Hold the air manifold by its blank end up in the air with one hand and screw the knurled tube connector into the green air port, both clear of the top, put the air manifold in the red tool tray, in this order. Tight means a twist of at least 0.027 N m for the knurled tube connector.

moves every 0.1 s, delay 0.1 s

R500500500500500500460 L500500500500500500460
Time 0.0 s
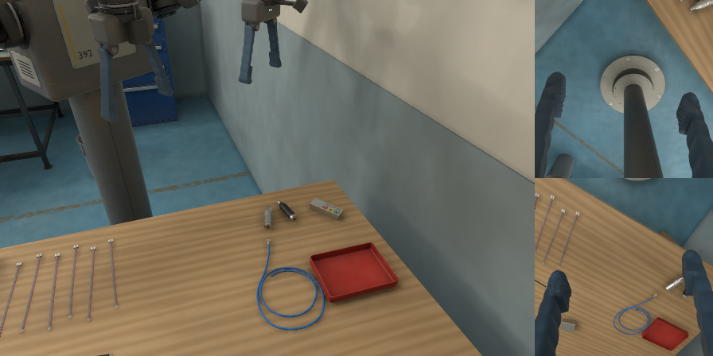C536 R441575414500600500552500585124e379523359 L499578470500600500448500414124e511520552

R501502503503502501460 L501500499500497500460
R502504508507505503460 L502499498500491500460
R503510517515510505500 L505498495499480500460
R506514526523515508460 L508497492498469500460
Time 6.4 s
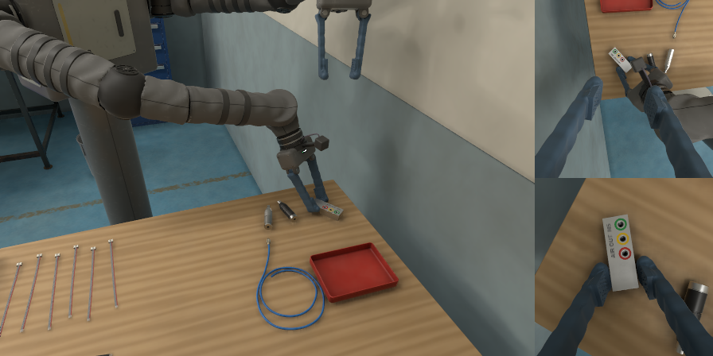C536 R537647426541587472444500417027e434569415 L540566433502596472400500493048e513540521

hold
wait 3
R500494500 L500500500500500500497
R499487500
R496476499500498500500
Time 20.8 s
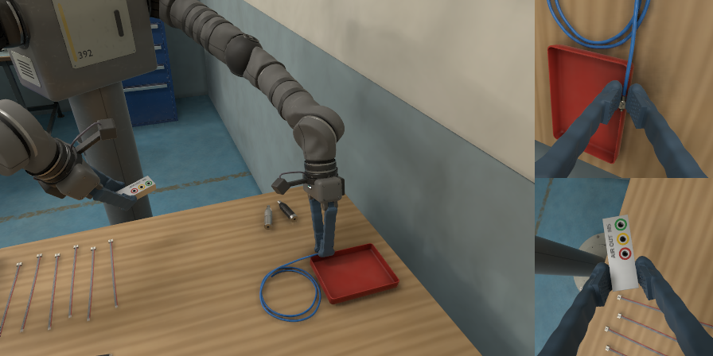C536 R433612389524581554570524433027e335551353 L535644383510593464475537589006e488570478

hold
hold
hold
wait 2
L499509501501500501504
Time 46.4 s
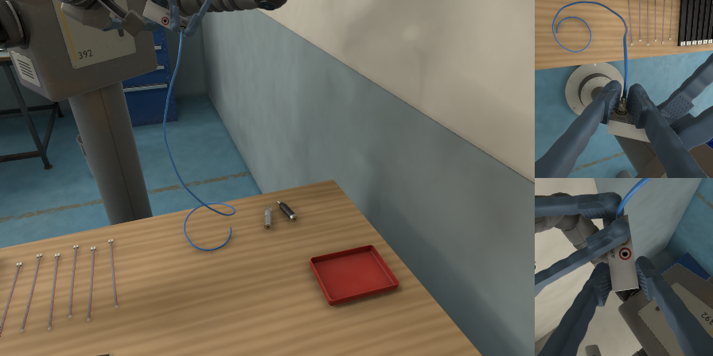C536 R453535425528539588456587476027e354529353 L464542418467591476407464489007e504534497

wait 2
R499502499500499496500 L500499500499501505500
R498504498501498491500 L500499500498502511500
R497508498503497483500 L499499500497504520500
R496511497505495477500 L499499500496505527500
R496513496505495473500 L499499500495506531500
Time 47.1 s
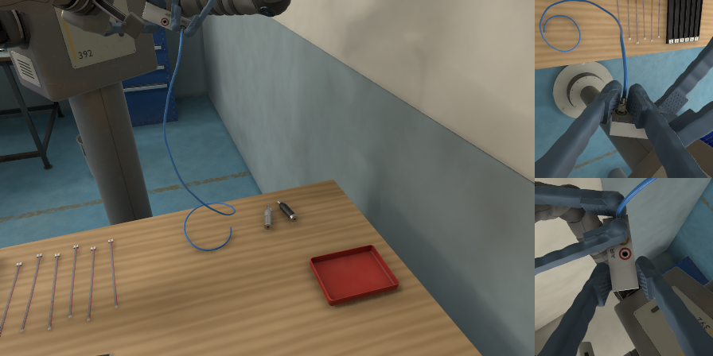C536 R452536424531532589470592477027e351535352 L464542418453584474414450493007e505543498

R497514496505494472500 L499499501494507533500
R498514496505494471500 L500498501494507534500e492554496
R499514496505494471500 L500498501494507534500e487554494
R500515496506495470500 L500498500494507534500
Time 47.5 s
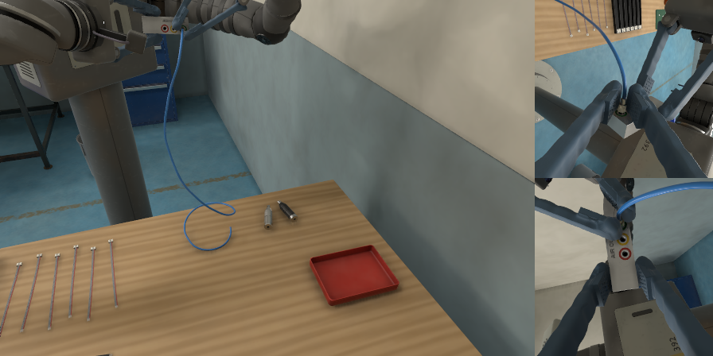C536 R451541423533515593506598482027e348547352 L463542418422557474441420504007e503562497

R501514497506495470500 L500498501494507534500
R502514497506494470500 L500498501494507535500
R503513497506494470500e516530504 L501498501494507535500
R505513498506494470500 L501498501494507535500
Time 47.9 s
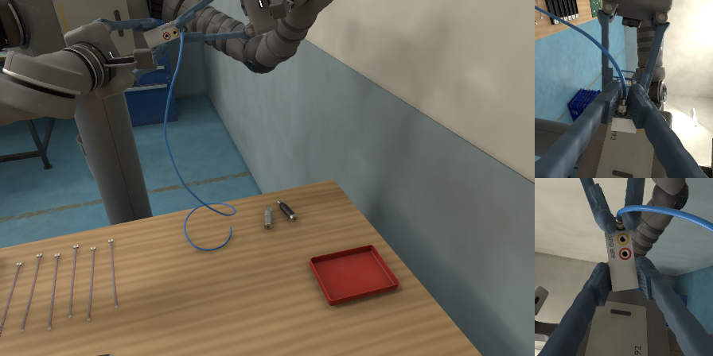C536 R452546422528497596542590491027e352559352 L463541418404518478479403515006e495580494

R506512499506495470500 L501498500494507534500
R507511499505495470500 L502499500494506534500
R507510500505495471500 L502499500494506532500
R506507500505495476500 L502499501495505527500
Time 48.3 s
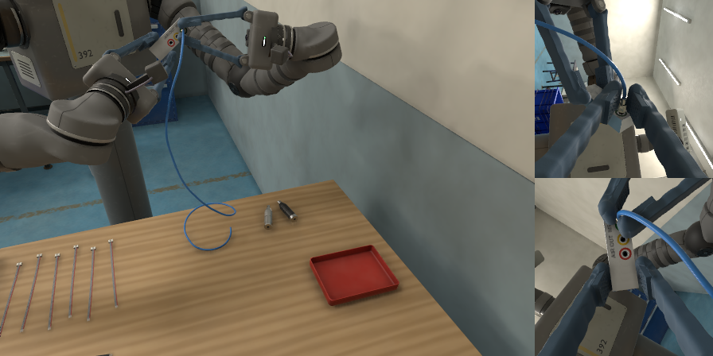C536 R454550422517481597572570501027e361570355 L463540418404475486521405522006e483595489

R505505501504497482500 L501499500497503519500
R502502501502498490500 L501500500498502511500
hold
hold
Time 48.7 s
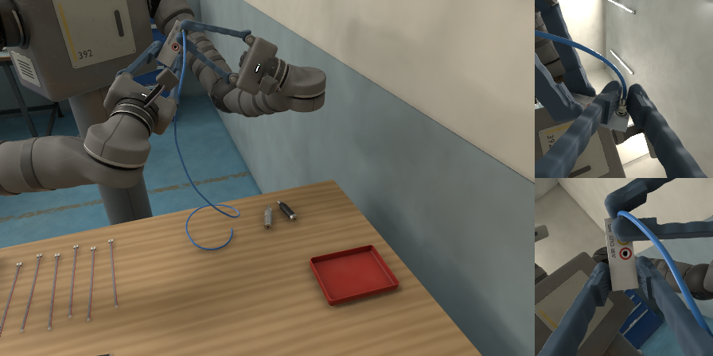C536 R456552422509475596584554506027e367574358 L463540418412454492543413525006e476601487

hold
hold
hold
hold
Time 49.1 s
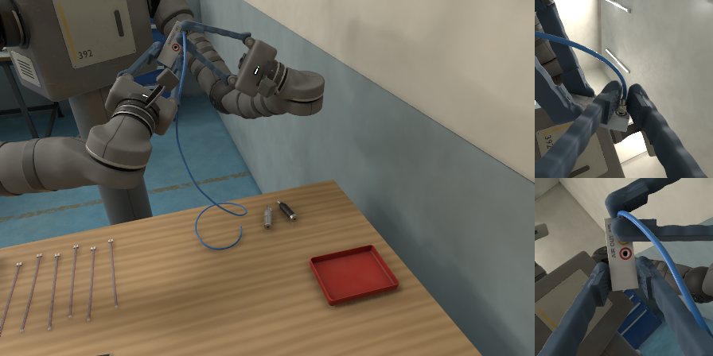C536 R456552422509475596584554506027e367574358 L463540418412453492544414525006e476601487

hold
hold
hold
hold
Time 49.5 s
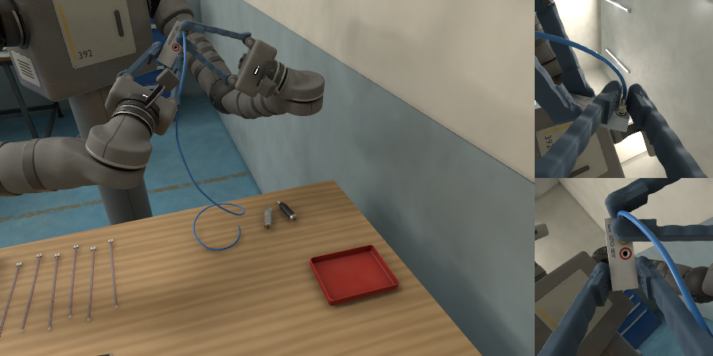C536 R456552422509475596584554506027e367574358 L463540418412453492544414525006e476601487

hold
L500500500500500499512
hold
hold
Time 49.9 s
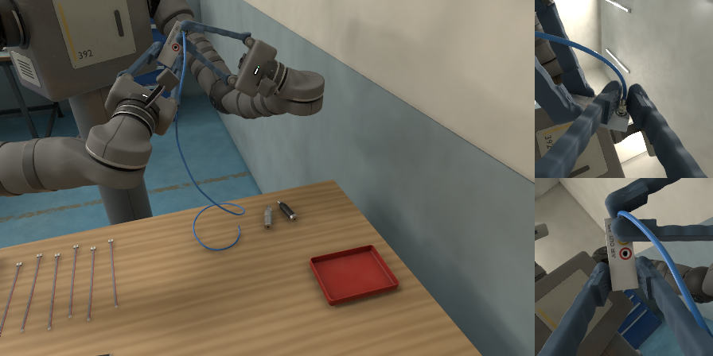C536 R456552422509475596584554506027e367574358 L463540418412453492544414525006e476601487

hold
R500499500
hold
L500500500
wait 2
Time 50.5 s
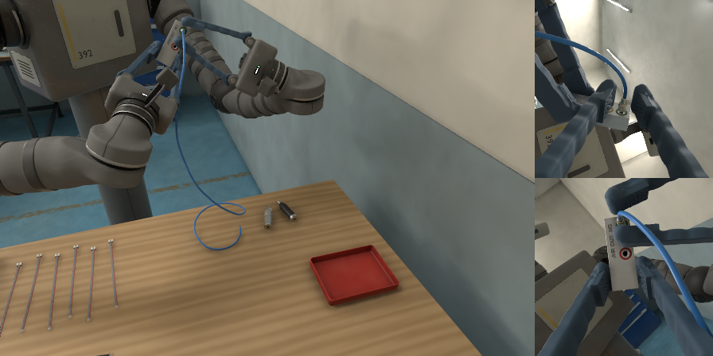C536 R456552422509475596584554506027e367574358 L463540418412454492543413525019e476600487

hold
hold
R498498500500501505500 L500500500502498494500e506494501
R496495500499503511500 L500500500503497486500e518486504
R493491500497506522500 L500500500505495473500e534471509
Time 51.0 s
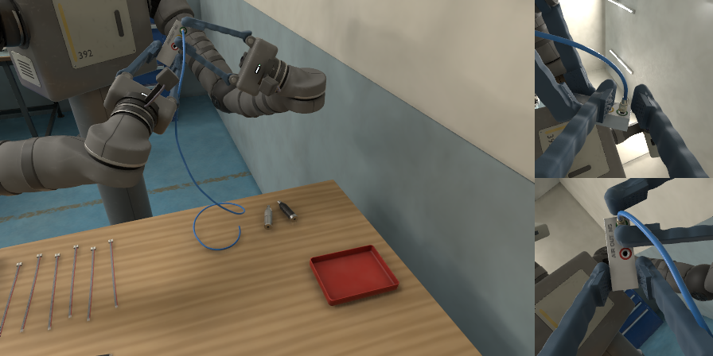C536 R455551422511475596581558505027e365573357 L463540418409460490537410524019e478599488

R491488501495507530500 L500501500506493464500
R490486501494508537500 L501501500508492457500
R490484501493508539500 L501502500508491455500
R493483501493508540500 L501502500508491454500
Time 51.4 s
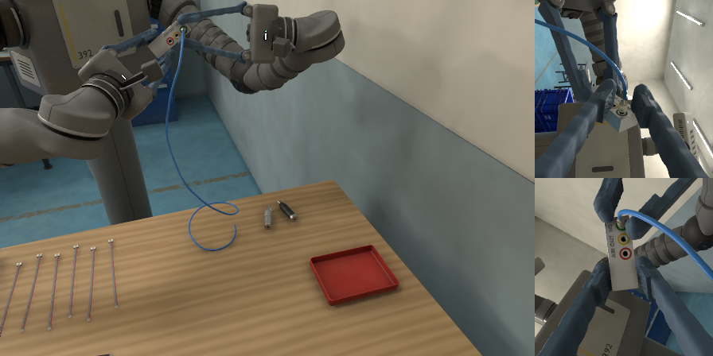C536 R452547422527491596551586494027e352561353 L463541418402507480489402517019e494582493

R495482502493508540500 L501502500508491454500
R498482503493508541500 L501501500509491454500
R500481503492508541500e499450499 L502501500509491454500
R502482504492508540500e508449501 L502501500508491454500
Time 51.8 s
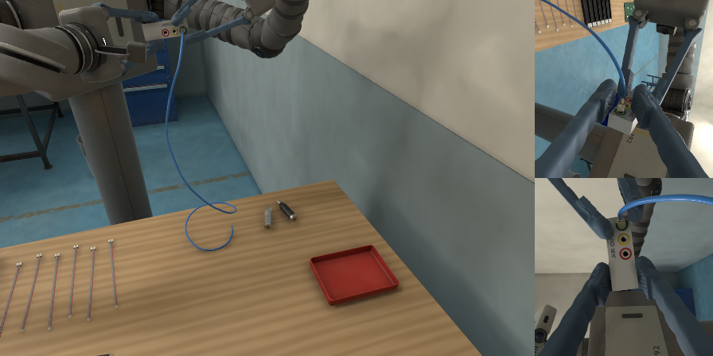C536 R451540423535516592502598482027e347545352 L463541418424560474437422503019e504557497

R504483504493507538500 L502501501507491457500
R504486503494506532500 L502500501506493464500
R504490502496505524500 L502500501505495474500
R503494501 L501500500503497485500
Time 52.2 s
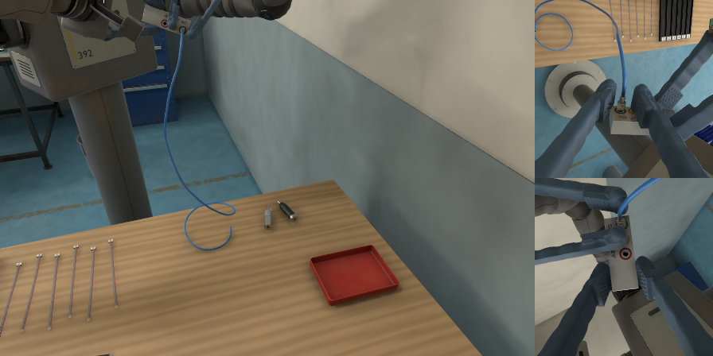C536 R452535424531537588462589476027e352530353 L464542418462589476409459490019e505536497

R501498501499501505500
hold
L500499500
R500500500500500500500
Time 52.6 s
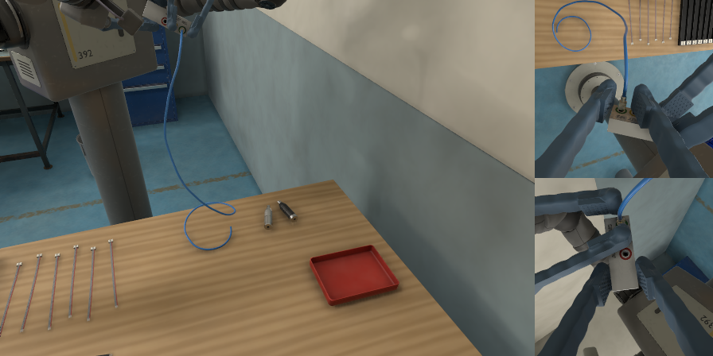C536 R453535424530539587458587475027e353529353 L464542418467591476407464489019e504533497

L500499500499500500482
L500500500
L500500500500500500500
R500499500
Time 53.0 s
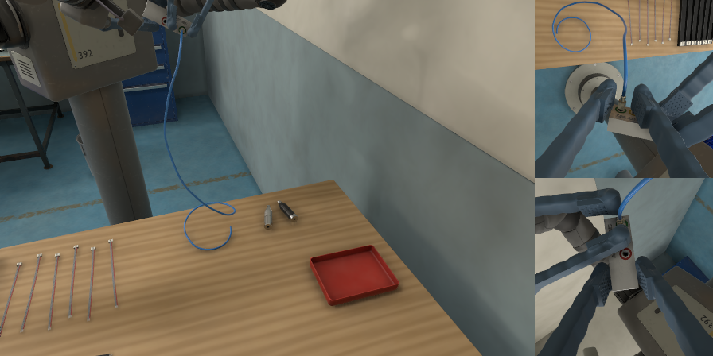C536 R453535424530539587458587475027e353529353 L464541418467591476407464489017e504533497

L500500500
hold
R500500500500500499500 L500501500500500501500
R499501500501499495500 L500501500499501505500
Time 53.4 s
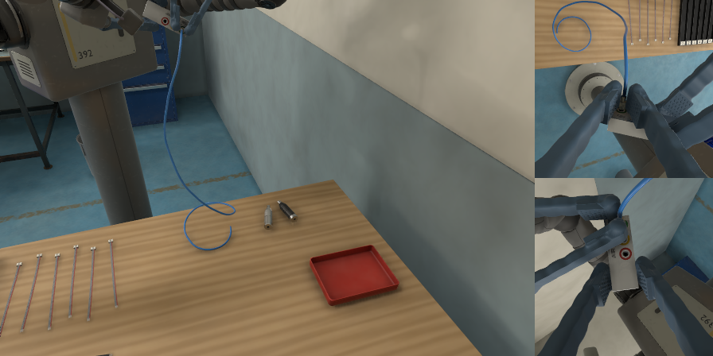C536 R453535424530539587457587475027e353528353 L464541418467591476407464489006e504533497

R498503499502498490500 L499500500498502511500
R497506498503497483500 L499500500496504519500
R496510497504496477500 L499500499495505526500
R497512497505495472500 L499500499495506531500e499553498
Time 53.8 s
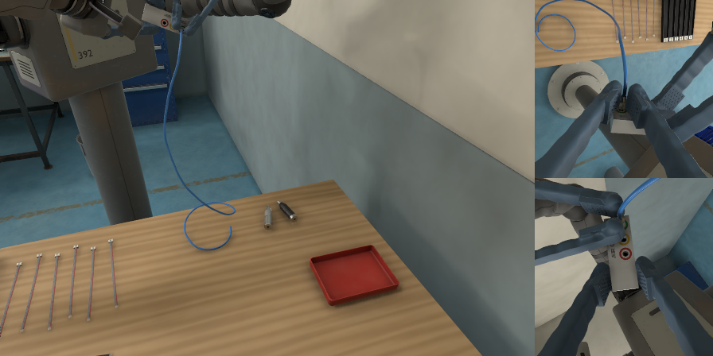C536 R452537424533531589474594477027e349535352 L464541418449582474416446494006e506542498

R497513496506494470500 L498500500495507533500
R498514497506494470500 L498500500494507534500
R500514497505494470500 L498500500494507534500
R502514497505494470500 L498500500494507535500
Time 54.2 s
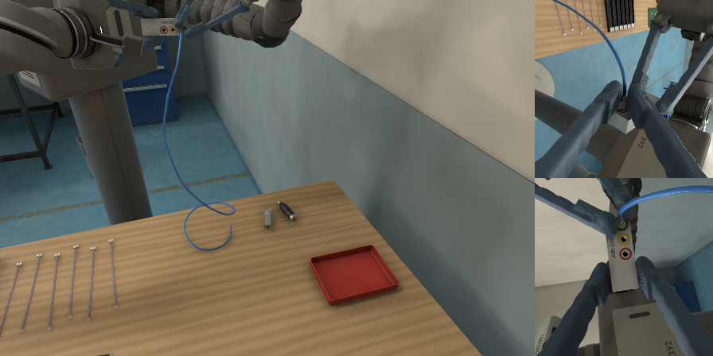C536 R451542423535511593511598484027e346547352 L464541418419552474445417505006e503562497

R503513497506494470500 L498499500494507535500
R504513498506494470500e514532503 L498499500494507535500
R505513498506494470500e518532504 L498499500493507534500
R507513499506494470500e523532505 L498499500493507534500
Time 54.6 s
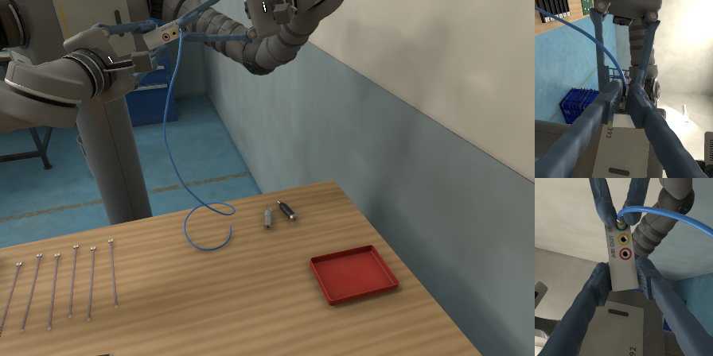C536 R452546422528493596548588493027e350559352 L464541418403513479484403515006e496579494

R508512499506495470500 L499499500494506535500
R509511500506495470500 L499499500494506534500
R509510500506495472500 L498499500494506533500
R509508500505495477500 L497499500495505527500
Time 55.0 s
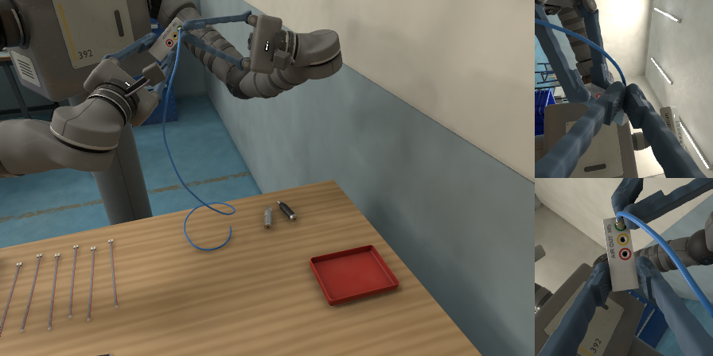C536 R454550422515477596577564503027e360571356 L464540418405471487525406523000e484594490

R508506500503497484500 L498499500496504520500e468523489
R505504501 L497498500498502511500
hold
R502502500500500500500
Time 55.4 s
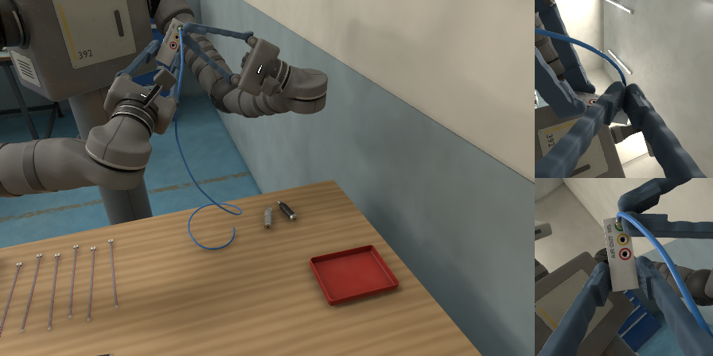C536 R456552422509472596586551507027e366575358 L464540418412453491543413525000e476600487

R501501501500500501500
hold
hold
hold
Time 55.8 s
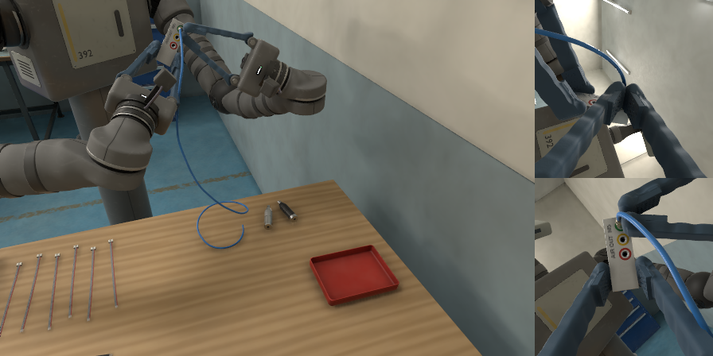C536 R456552422509472596586551507027e366575358 L464540418412453491543413525000e476600487

hold
hold
hold
hold
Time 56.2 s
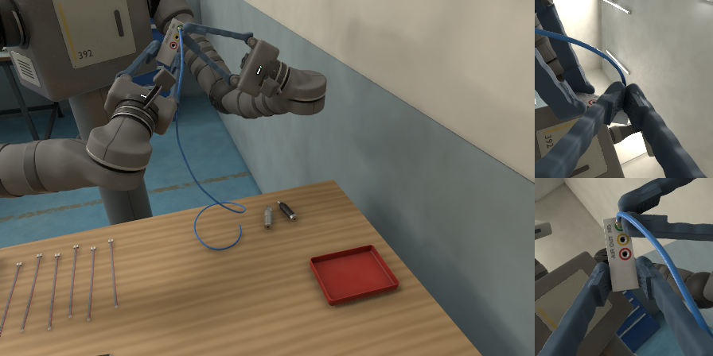C536 R456552422509472596586551507027e366575358 L464540418412453491543413525000e476601487

hold
L498499500500500499512
hold
hold
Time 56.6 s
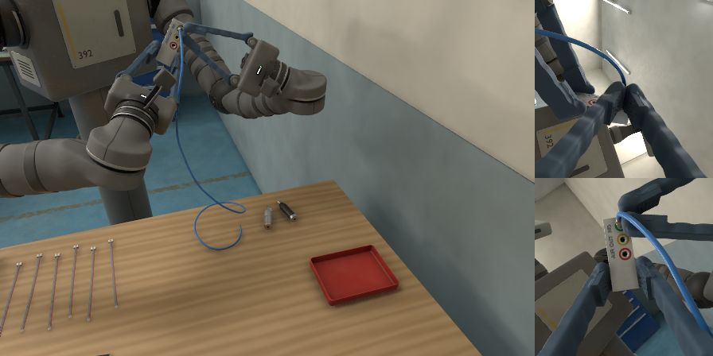C536 R456552422509472596586551507027e366575358 L464540419412454491543413525000e476600487

R501501500
hold
hold
hold
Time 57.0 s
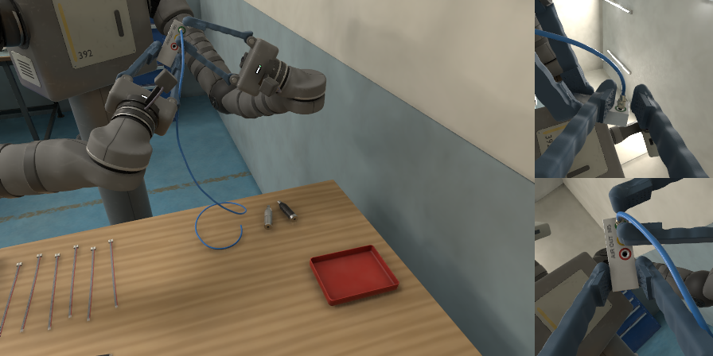C536 R456552422509473596585552507027e366575358 L464540418412454491543413525018e476600487

hold
hold
hold
hold
R498498500499501506500 L499500499501499494500
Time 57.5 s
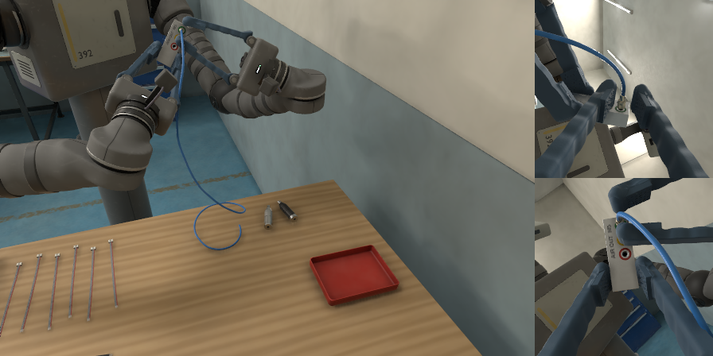C536 R456552422509473596585552507027e366575358 L464540418412454491543413525018e476600487

R496496500497503514500 L498500499502498486500
R493492500495505524500 L498500499504496474500
R491488501494506532500 L498501500506493465500
R490485501493507538500 L500502500508491458500
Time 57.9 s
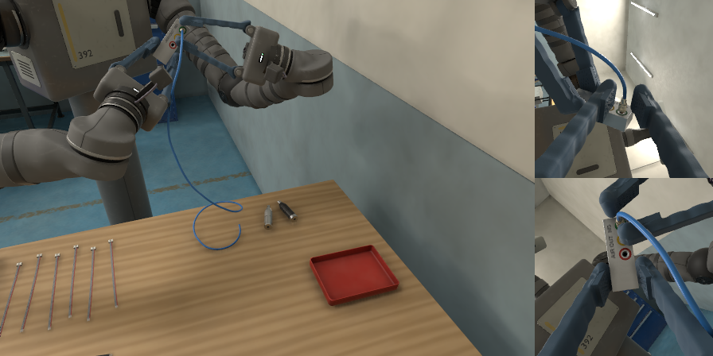C536 R454550422519481596570572500027e358568355 L463540418403479486518404522018e486592490

R491483501493508540500 L500502500509491455500
R493483501493508541500e472450493 L501502500509491454500
R495482502493508541500 L502502500508491454500
R498481503492508541500 L502502500508491453500
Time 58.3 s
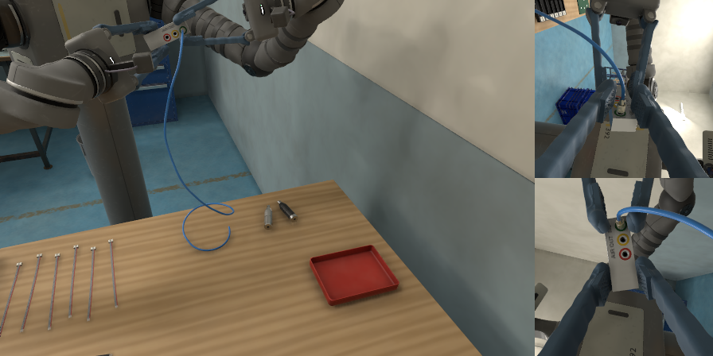C536 R451544422533503594526596488027e348552352 L463541418409535476462408510018e501570496

R500481503492508540500 L502502500508491453500e517430505
R502482503492508540500 L502501500508491454500
R504483504493508539500 L503501501508491457500
R504486504494506532500 L503500501506493464500
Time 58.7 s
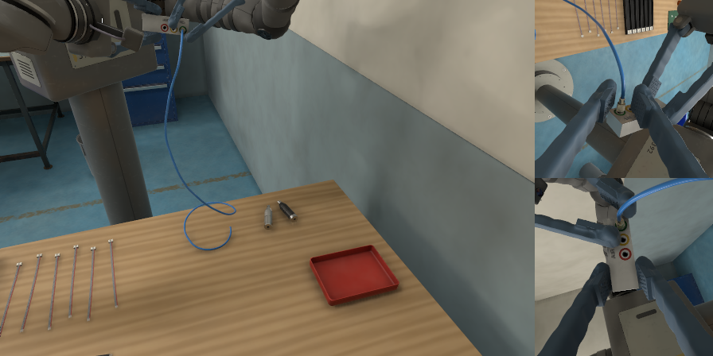C536 R452537424533530590476595478027e349535352 L464542418445579474419442495018e505545497

R504490503496505523500 L502500501505495474500
R503495501498503513500 L502500500502497485500
hold
hold
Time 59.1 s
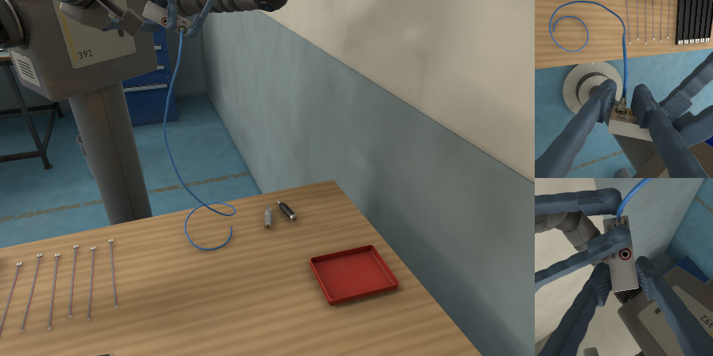C536 R453535424530540587456586475027e353528353 L464542418467591476407464489018e504534497

L500500500500500500500
hold
hold
L499500500
L499500500500500500489
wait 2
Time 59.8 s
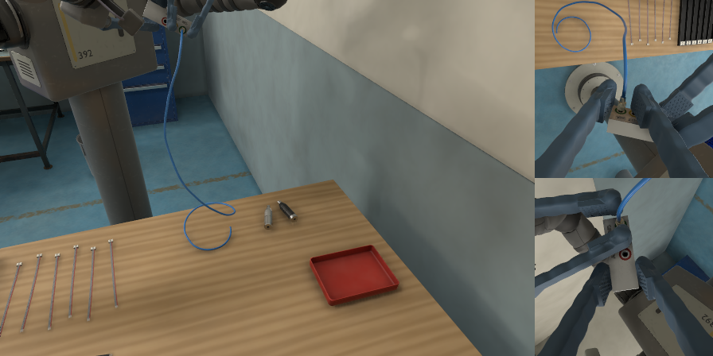C536 R453535424530540587456586475027e353528353 L464542418467591476407464489018e504534497

hold
hold
hold
L499500500500500501500
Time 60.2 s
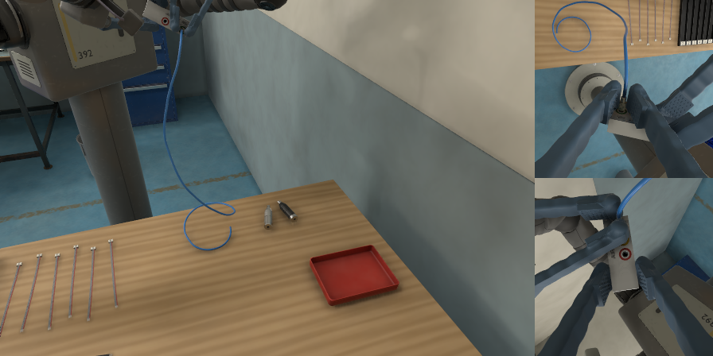C536 R453535424530540587456586475027e353528353 L464542418467591476407464489008e504534497

R499501499500499496500 L499500500499501505497
R498503499501498490500 L499500500498502511500
R497507498503497482500 L499500500497504519500
R497510497505496476500 L499500500496505526500
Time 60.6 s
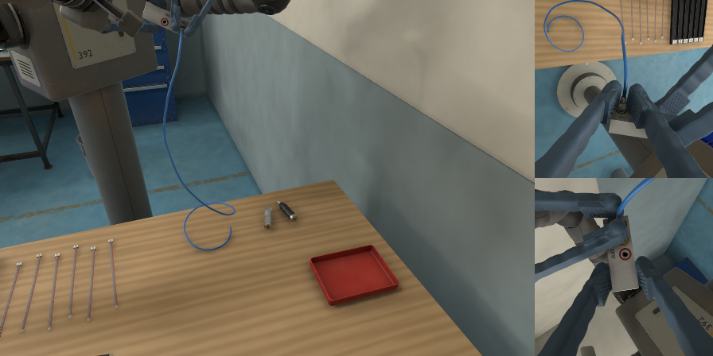C536 R452536424532536588465591476027e351531353 L464542418457586475412453492007e505539497

R497512496505495472500 L498500499495506531500
R498513496505494470500 L498500499494507533500
R498513497505494470500 L498499500494507534500
R500513497506494470500 L498499500494507534500
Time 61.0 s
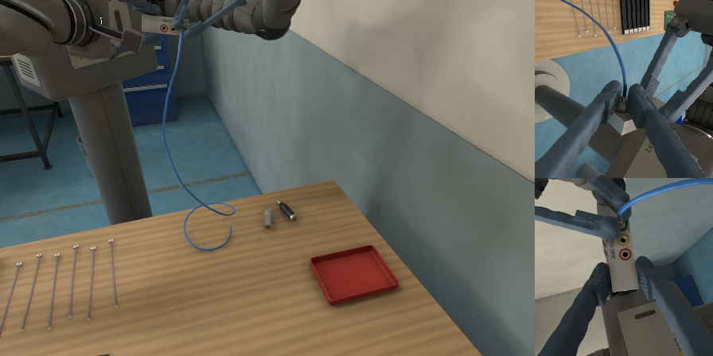C536 R451540423535518592500598481027e347544352 L464541418425561474436423503007e504557497

R501513497506494470500e502532501 L498499500494507535500
R503514497506494469500e507532501 L498499500494506535500
R504514498506494469500 L498499500494506535500
R505513499506495469500 L498499500494507534500e470552488
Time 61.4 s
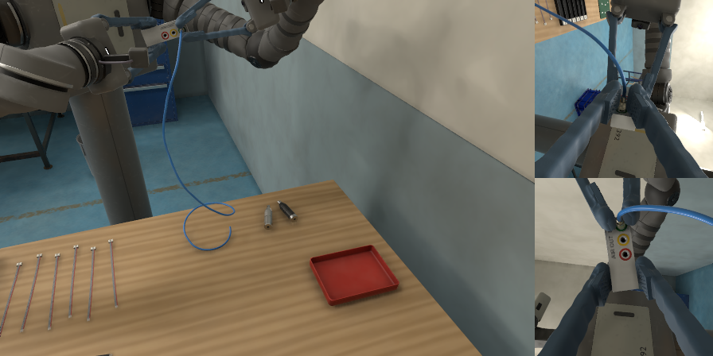C536 R451545422530498595538592490027e349555352 L464541418405523477474404513007e499575495

R507512499506495470500 L498498500493507534500
R507512499506495470500 L498498500493507535500
R509511499505494471500 L498499500494506535500
R510511500505495472500 L498499500494506533500
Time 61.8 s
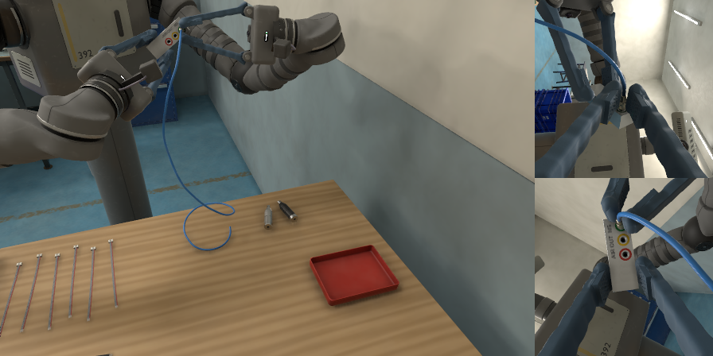C536 R453549422520482596569572500027e357567354 L464540418403480485516404522006e487591491

R509508500505496477500 L498499500495505526500
R508506501504497484500 L497499500496504519500
R505504501502499492500 L496498499498502511500
hold
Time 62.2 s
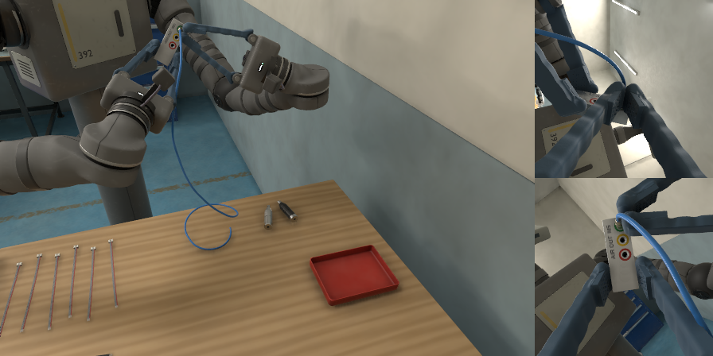C536 R456551422510473596584553507027e366575358 L464540418411455491542413525000e477600488

R502502500
hold
hold
hold
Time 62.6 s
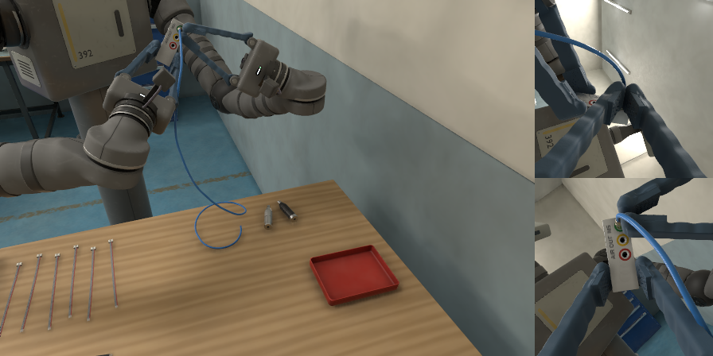C536 R456551422510473596585552506027e366575358 L464540418412453491543413525000e476600487

hold
hold
hold
hold
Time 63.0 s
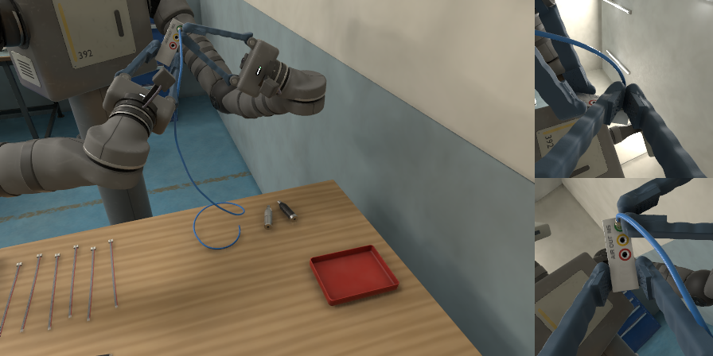C536 R456551422510473596585552506027e366575358 L464540418412453491543413525000e476600487

hold
hold
L496499500500500499512
hold
hold
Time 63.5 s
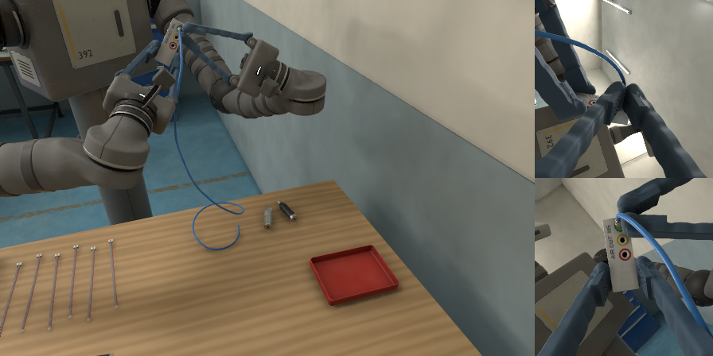C536 R455552422510473596585552506027e366575358 L464541418412453491543413525000e476600488

L496498499
hold
L499499500500500500500
L500500500
